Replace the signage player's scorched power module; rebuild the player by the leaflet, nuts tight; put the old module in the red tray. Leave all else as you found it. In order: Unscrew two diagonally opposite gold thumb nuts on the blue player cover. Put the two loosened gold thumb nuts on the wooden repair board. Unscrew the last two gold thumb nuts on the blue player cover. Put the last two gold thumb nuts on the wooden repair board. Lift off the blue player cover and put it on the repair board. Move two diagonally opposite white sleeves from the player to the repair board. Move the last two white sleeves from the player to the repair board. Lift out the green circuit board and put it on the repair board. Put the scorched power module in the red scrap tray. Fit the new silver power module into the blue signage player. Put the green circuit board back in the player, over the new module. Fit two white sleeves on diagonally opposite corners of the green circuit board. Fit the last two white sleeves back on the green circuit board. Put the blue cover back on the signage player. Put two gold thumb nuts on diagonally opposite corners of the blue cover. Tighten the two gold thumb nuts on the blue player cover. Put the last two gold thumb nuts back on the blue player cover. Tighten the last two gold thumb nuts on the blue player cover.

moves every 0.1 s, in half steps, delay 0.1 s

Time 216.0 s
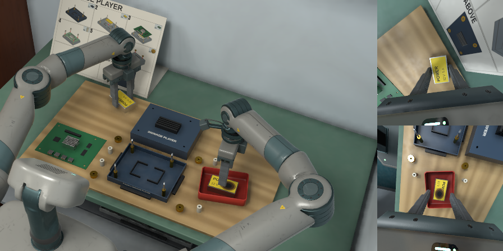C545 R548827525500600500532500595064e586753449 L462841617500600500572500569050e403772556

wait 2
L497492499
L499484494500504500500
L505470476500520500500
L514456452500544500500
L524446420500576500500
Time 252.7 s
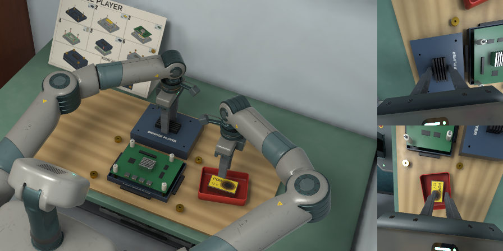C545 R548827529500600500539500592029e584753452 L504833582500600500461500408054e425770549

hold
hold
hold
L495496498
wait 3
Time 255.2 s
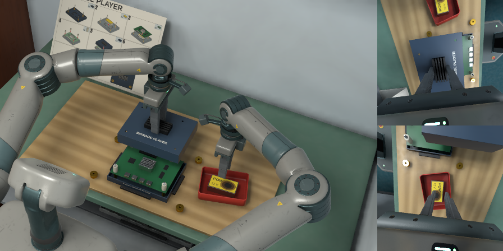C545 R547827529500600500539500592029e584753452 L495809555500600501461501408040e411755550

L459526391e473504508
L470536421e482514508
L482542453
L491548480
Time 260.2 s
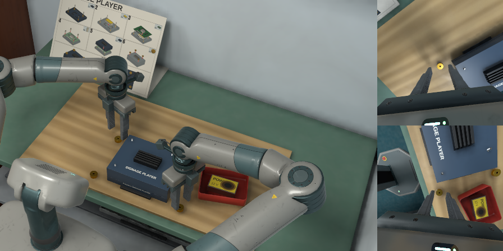C545 R515836505500600500572500570038e581749456 L462834572500600500571500429054e378765556

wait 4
L501498497
hold
hold
hold
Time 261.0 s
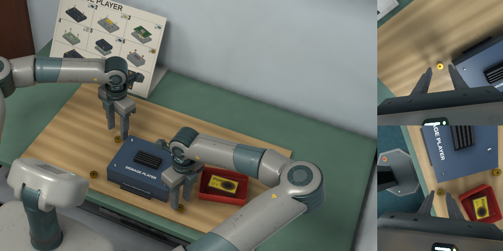C545 R514836505500600500572500569038e581749456 L462834572500600500571500429054e378765556

R499516498e500504504 L499510498500500500484
R499532498 L499522498
R499542498 L499538498
R500538500 L499546498
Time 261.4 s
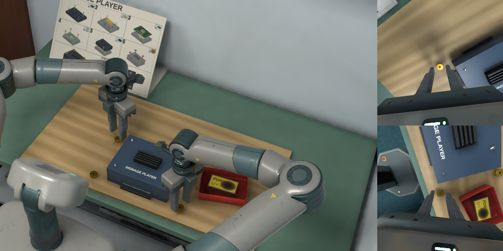C545 R514839505500600500572500569038e581749456 L462836572500600500571500429038e379765556

R499524498 L499542498
L499532498
L499518498
R499500498
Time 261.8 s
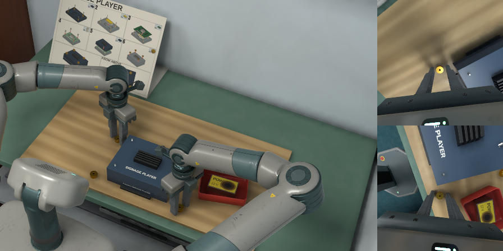C545 R514843505500600500572500569038e581752458 L462842572500600500571500429038e379769557

hold
hold
hold
R499498498500500500475 L499498498500500500475
hold
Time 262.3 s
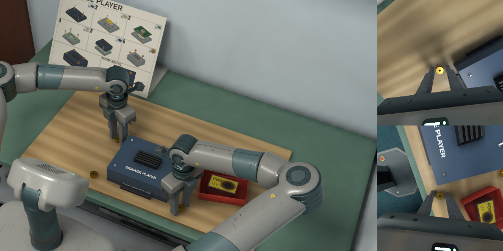C545 R514843505500600500572500569038e581752458 L462843572500600500571500429038e379770557

hold
hold
R499494498 L499494498
R499490498 L499488498
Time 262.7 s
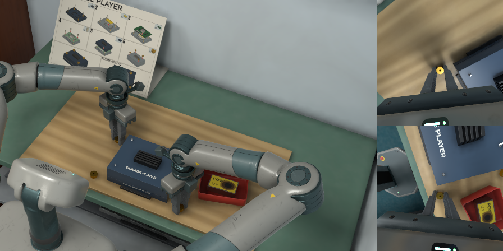C545 R514843505500600500572500569024e581752458 L462843572500600500571500429023e379770557

R498474501500496500500 L499472498500498500500
R495452502500486500500 L501446497500492500500
R490430511500460500500 L507420490500470500500
R482418519500422500500e483470505 L516398482500436500500e520434491
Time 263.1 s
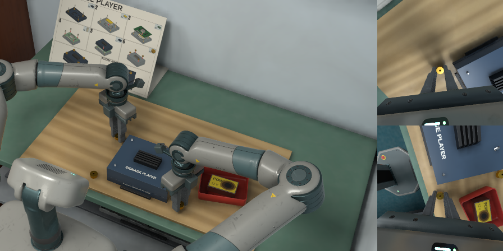C545 R514839505500600500569500572024e581751457 L463838572500600500573500431023e379768556

R477420527500390500500e478478519 L526396474500402500500
R472434532500372500500e477490527 L534414468500378500500
R471450534500364500500e478502534 L537440464500364500500
R470464535500362500500e477512538 L539464463500356500500
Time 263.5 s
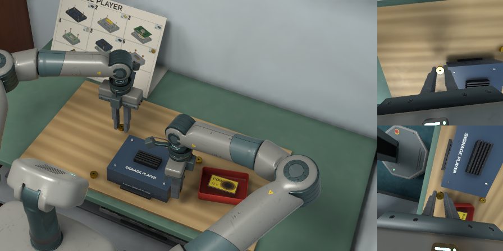C545 R511827509500600500519500598024e578747459 L467824568500600500597500476023e382758555

R470474535500360500500e477520543 L540480463500354500500
R470482535500362500500e477524543 L540494463500354500500
R471490534500366500500e477528543 L538506462500358500500
R474500531500378500500e480530539 L533514466500372500500
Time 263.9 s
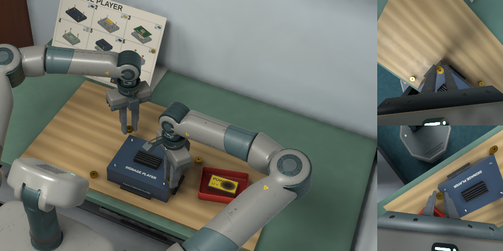C545 R506823515500600500446500584024e575749465 L473821562500600500585500552023e388751553

R479504527502400499500e484528533 L527518473500394500500
R486504517502434499500e490520522 L518514481499430498500
hold
hold
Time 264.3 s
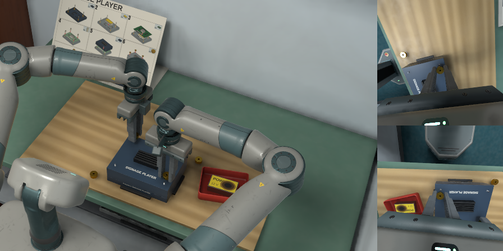C545 R503824519500600500412500547024e572752470 L477824558500600500546500589023e393748551

hold
hold
hold
R494504485 L489502505
R490508476 L480506509
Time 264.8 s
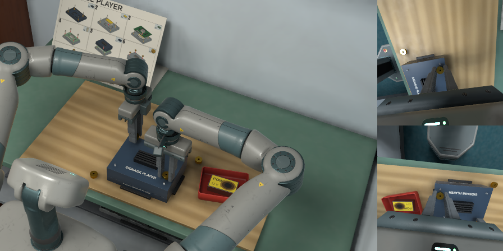C545 R503824520500600500410500544024e572753470 L478824558500600500542500591023e393748551

R490510476 L480510509
R494510485 L486512504
R497510493 L494512501
R498510496498508501500 L497510499501508502500
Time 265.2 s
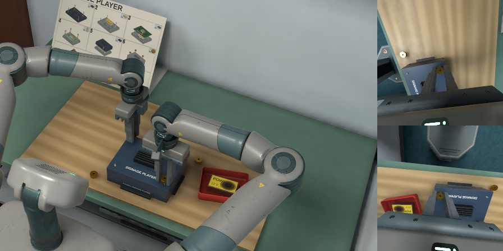C545 R502825517500600500410500544024e572753470 L475825560500600500542500591023e390749552

R499506498500548500500 L499506498501546502500
R497502499500594500500e497482497 L501502497502592499500
R497500499501628502500 L499498498500630500500
R497500499501646502500 L499498498500648500500
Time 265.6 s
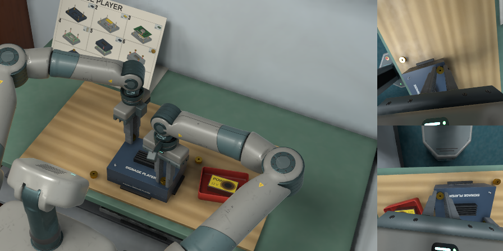C545 R502827517500600500421501561023e572753470 L475827560499600500559500580023e391751553

R497500499501652502500e492468492 L502498499499654498500
R499500498502656499500 L502498499499654498500
R499500498502656499500 L502498499500656500500
R499500498500656500500 L502498499500656500500
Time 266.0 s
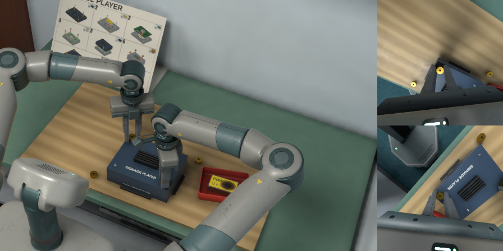C545 R501827517500600500490500599023e571748469 L475827560500600500599500512023e390755554

R499500498501656502500e487466495 L501498497500656500500e502524505
R499500498500656500500 L501498497500656500500
R499500498500656500500 L501498497500656500500
R499500498500656500500e481460495 L501498497500656500500
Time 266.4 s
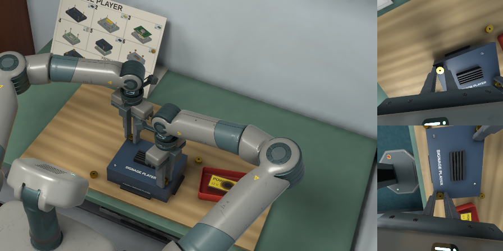C545 R502827517500600500568500573023e569742468 L475827560500600500574501433023e390759555

R499500498500656500500 L501498497500656500500
R499500498500658500500 L501498497498656501500
R499500498500658500500e473456494 L501498497498658501500
R499500498500658500500 L501498497498658501500e503518503
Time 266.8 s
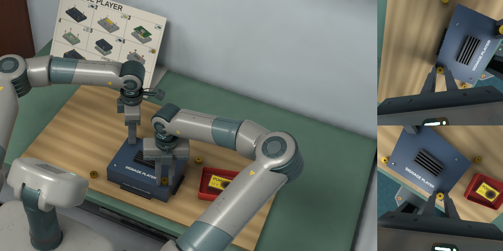C545 R502827517500600500600500497023e566735467 L475827560500600501499501400023e390763556

R499500498500656500500 L501498497497658499500
R499500498500656500500 L501498497497656499500
R498500496500656500500 L501498497498656501500
R498500496500656500500e456448495 L501498497500656500500
